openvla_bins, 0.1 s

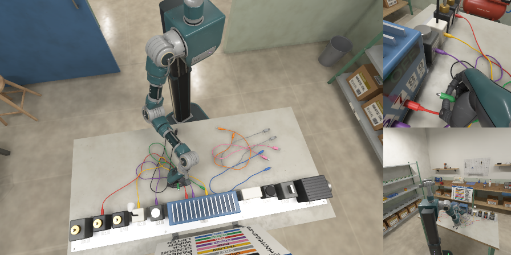R -69 313 1068, 22 69 69, -97 19 12, 2, tips 18 34 106, 19 57 108, 7 45 63, -10 43 56, -22 42 51. Base. Camera 1142, 1 -39 -92

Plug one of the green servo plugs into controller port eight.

129 132 126 128 128 128 0 128 128 128 128 128 128 128 128 128 128 128 128 128 128 128 128 128 128
